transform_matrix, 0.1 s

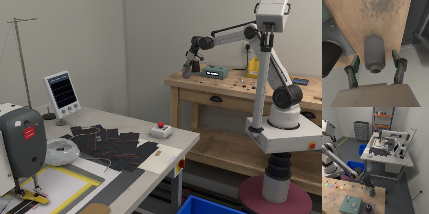R 763 456 953, 23 28 -93, -78 63 -1, 96. Base. Camera -1593 1001 1604, 92 -13 -38, -14 -99 0
matrix: -0.581 -0.781 0.231 0.763 -0.730 0.625 0.276 0.456 -0.360 -0.008 -0.933 0.953; gripper: 0.096
base: 0.000 0.000 0.000

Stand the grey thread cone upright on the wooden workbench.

matrix: -0.581 -0.781 0.231 0.759 -0.730 0.625 0.276 0.451 -0.360 -0.008 -0.933 0.970; gripper: 0.101
